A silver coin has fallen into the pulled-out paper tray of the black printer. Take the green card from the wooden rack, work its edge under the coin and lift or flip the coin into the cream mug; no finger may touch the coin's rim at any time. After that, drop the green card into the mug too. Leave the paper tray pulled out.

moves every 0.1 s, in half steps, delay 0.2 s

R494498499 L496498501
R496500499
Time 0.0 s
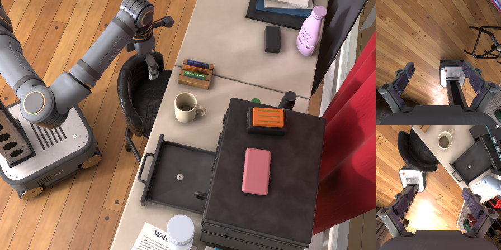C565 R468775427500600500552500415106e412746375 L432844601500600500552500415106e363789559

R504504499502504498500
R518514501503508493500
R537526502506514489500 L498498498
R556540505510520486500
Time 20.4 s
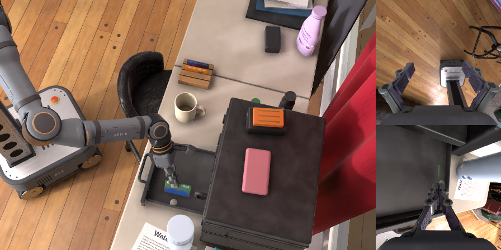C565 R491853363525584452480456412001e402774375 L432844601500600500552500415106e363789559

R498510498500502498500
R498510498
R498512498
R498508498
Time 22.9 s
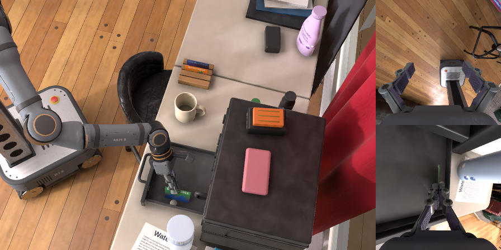C565 R491858359525584452479456413001e401779377 L432844601500600500552500415106e363789559

R495498497
hold
R495496497494500501500
R496496499488500502500
R496496503480500503500
R497494505477500506500
R497496505473500507500
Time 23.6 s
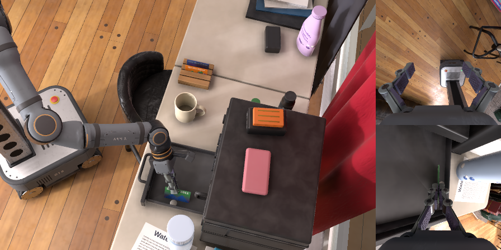C565 R491858359525583449479454414001e401780378 L433844601500600500552500415106e363789559

R497496505473500507500
R497498505472500505500
R496498503472500505500
R496500503470500505500
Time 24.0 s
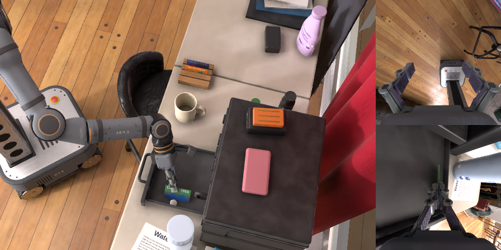C565 R491858361522576439481442421001e402787383 L433844601500600500552500415106e363789559

R496500503471502507500
R496500501473502507500
R496502501473502507500
R496502499473500507500
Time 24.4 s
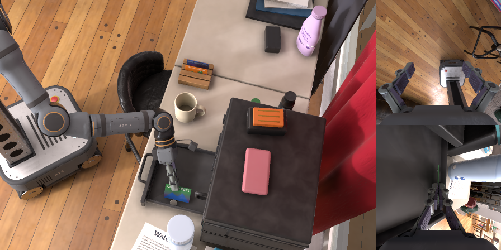C565 R491858362520566428483430431001e402794390 L432844601500600500552500415106e363789559

R496504499473500507500
R496504499475500506500
R496506501475500506500
R496506501475500506500
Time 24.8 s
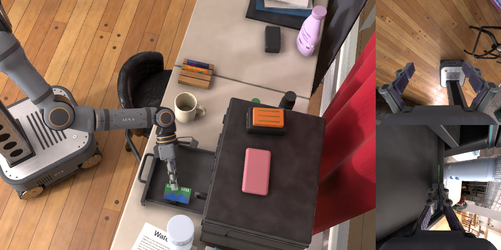C565 R491858362518555418486419443001e404800398 L432844601500600500552500415106e363789559

R498502500475500506500
R498502502475500506500
R498502502477500506500
R498506502482500503500
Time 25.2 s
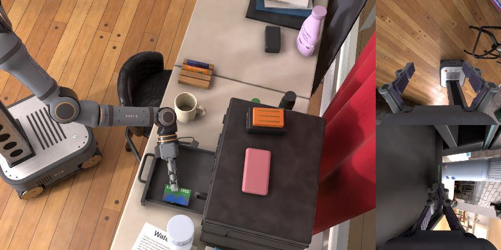C565 R491860362515543411489411455001e407803406 L433844601500600500552500415106e363789559

R496508501
R496512499502500498500
R495514497510500498500
R495512495513500496500
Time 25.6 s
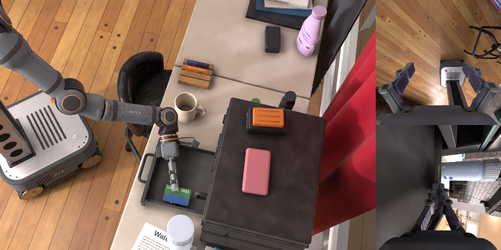C565 R491861362514535407491407464001e411803414 L433844601500600500552500415106e363789559

R495510495514500498500
hold
R498500498506500499500
hold
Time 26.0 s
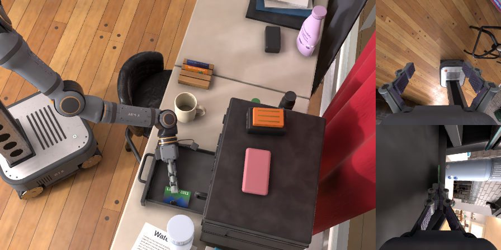C565 R491864361515541410489410457001e410803412 L432844601500600500552500415106e363789559

hold
hold
R495496497
R495496495
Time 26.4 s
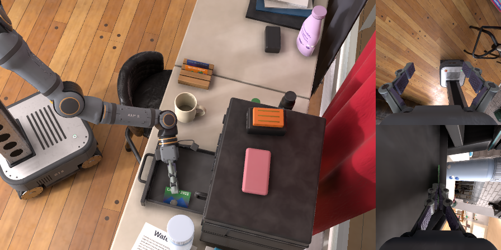C565 R491864361515542411489411456001e410803411 L433844601500600500552500415106e363789559

R495496493
hold
R496494499498500500500
R496492503494500501500
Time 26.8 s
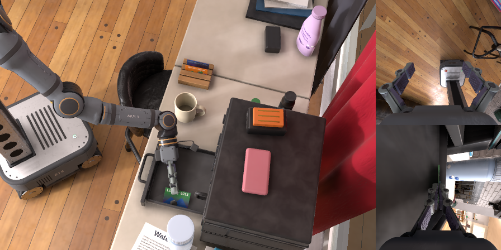C565 R491864360515543411489411456001e409803411 L433844601500600500552500415106e363789559

R496486503490500502500
R496484503486500502500
R498482500482500503500
R496482501478500504500
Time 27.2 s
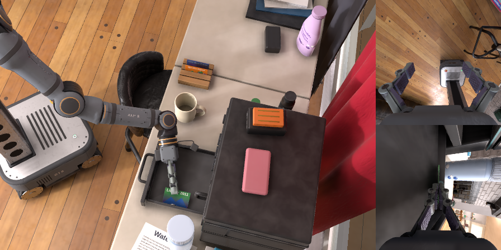C565 R491863360515539409490409459001e410803411 L433844601500600500552500415106e363789559

R496478503475498506500
R496472503473498507500
R497464507475500506500
R498460511478500504500
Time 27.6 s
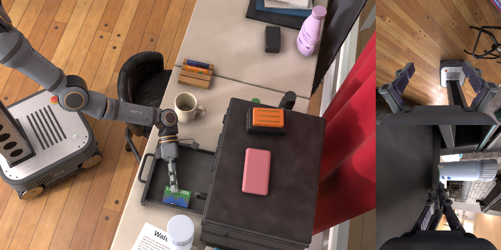C565 R491861361514528405493405471001e412802416 L433844601500600500552500415106e363789559

R498460513484500503500
R498468513486500502500
R497478509
hold
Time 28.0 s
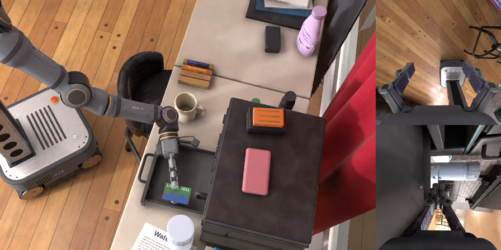C565 R491855362514517402495402482001e414802419 L433844601500600500552500414106e363789559

hold
hold
R496496499504500499500
R496496499510500498500
R498494498521500494500
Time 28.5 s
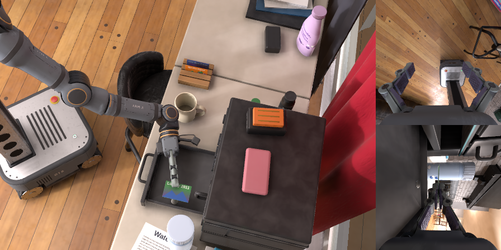C565 R491853363513514402496401485001e414802420 L433844601500600500552500415106e363789559

R498496498529500493500
R498494498537500490500
R498496498541500491500
R500494500543500490500
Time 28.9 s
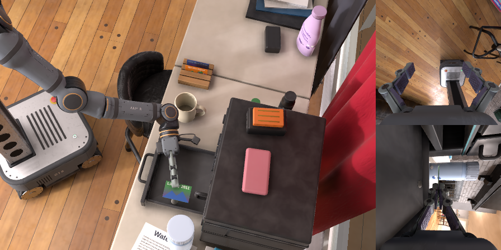C565 R491853363514523404494403476001e410803414 L433844601500600500552500415106e363789559

R498494500543500490500
R498494500543500490500
R498494500543500488500
R500494500545500490500
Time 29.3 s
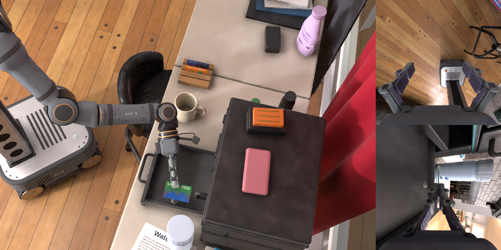C565 R492853363516545412489412453001e406801403 L433844601500600500552500415106e363789559

R500494500545500490500
R500494500545500490500
R500494500543500490500
R500494500541500491500
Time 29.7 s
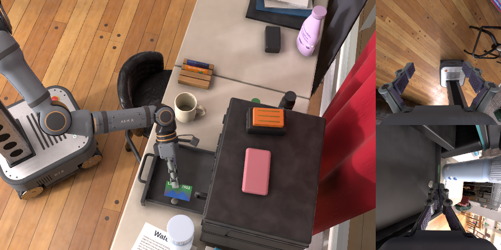C565 R492853363519565426484428433001e403794390 L433844601500600500552500415106e363789559

R498492500539500491500
R498494502531502493500
R498494500523502494500
R498496502
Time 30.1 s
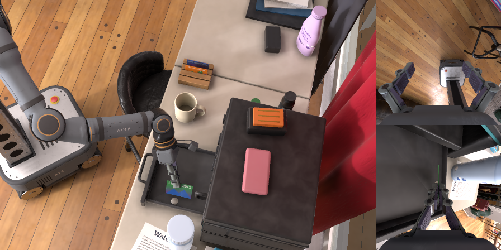C565 R492852363523579443481447418001e402782380 L433844601500600500552500415106e363789559

R498494500506500499500
hold
hold
hold
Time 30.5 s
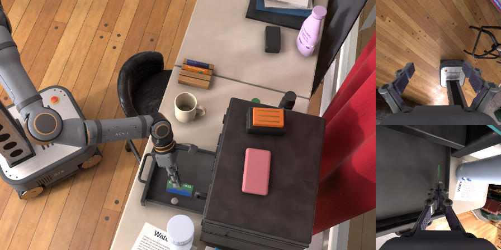C565 R492852363525584452479456413001e403776376 L433844601500600500552500415106e363789559

hold
R496502499
R496506501
R494510501
R494512503
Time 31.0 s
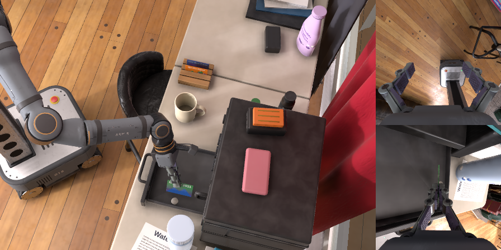C565 R492852363525584452479456413001e403776376 L433844601500600500552500415106e363789559

R494512501
R494512501500500498500
R494510501
R494510501
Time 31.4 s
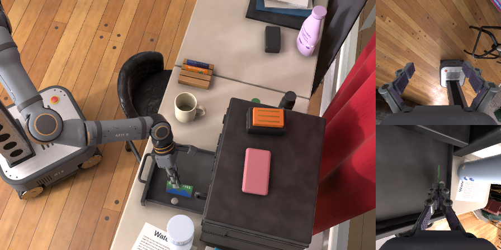C565 R492855363525584452479456413001e402779377 L433844601500600500552500415106e363789559

R496508501
R496508501
R496506501
R496506501
